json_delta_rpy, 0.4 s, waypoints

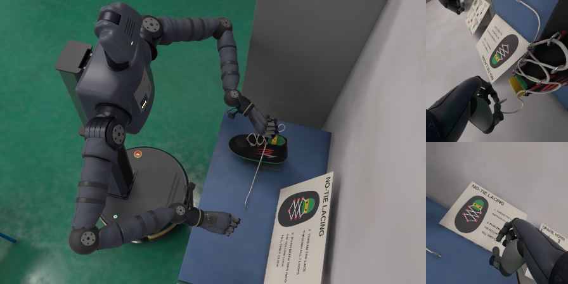R 527 -322 170, 49 17 -86, 87 -1 50, 5, tips 18 33 107, 18 61 108, 6 44 74, -10 40 66, -21 39 60. L 634 83 226, 94 25 -24, -25 97 1, 0, tips 18 -37 106, 20 -52 108, 6 -44 67, -10 -41 60, -22 -41 54. Base. Camera 519 -818 1637, -8 48 -87, 97 23 4

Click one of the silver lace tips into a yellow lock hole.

{"right": {"position": {"x": -0.1, "y": 0.2, "z": 0.1}, "thumb": {"thumb_x": 0.1, "thumb_y": -0.7, "thumb_z": 0.1}, "index": {"index_x": 0.0, "index_y": -0.2, "index_z": -0.1}, "middle": {"middle_x": -0.3, "middle_y": 0.1, "middle_z": -0.1}, "ring": {"ring_x": -0.1, "ring_y": 0.0, "ring_z": -0.1}, "little": {"little_x": -0.4, "little_y": 0.0, "little_z": -0.6}}, "left": {"position": {"x": 0.0, "y": -1.2, "z": -15.9}, "rotation": {"roll": 0.8, "pitch": 0.1, "yaw": -0.4}, "thumb": {"thumb_x": -0.2, "thumb_y": -2.6, "thumb_z": -1.2}, "index": {"index_x": 0.5, "index_y": 3.0, "index_z": -2.0}, "middle": {"middle_x": 0.0, "middle_y": 0.0, "middle_z": -0.4}, "ring": {"ring_x": -0.2, "ring_y": 0.5, "ring_z": -0.2}, "little": {"little_x": 0.3, "little_y": 0.0, "little_z": -0.1}}}
